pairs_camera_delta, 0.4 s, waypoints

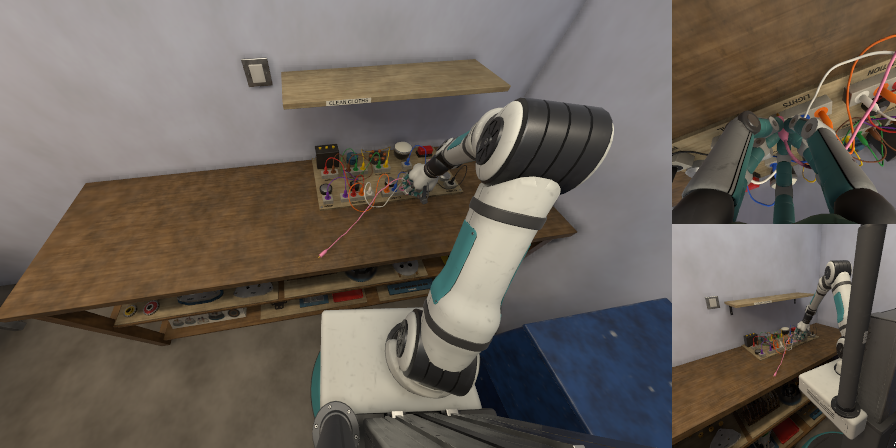R 289 -139 887, -19 26 95, -41 -90 16, 7, tips 0 -14 146, 11 -3 148, 6 9 146, -6 8 146, -11 -3 147. Base. Camera 723, 0 -58 -81

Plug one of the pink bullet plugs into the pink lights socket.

position x=-3 y=-14 z=+15 rotation rx=-0.1 ry=-0.4 rz=+0.3 grip=-7 thumb thumb_x=+0 thumb_y=+10 thumb_z=-6 index index_x=-20 index_y=+6 index_z=-13 middle middle_x=-10 middle_y=-14 middle_z=-11 ring ring_x=+10 ring_y=-14 ring_z=-11 little little_x=+19 little_y=+6 little_z=-12 | base forward=+0 left=+0 turn_left=+0.0
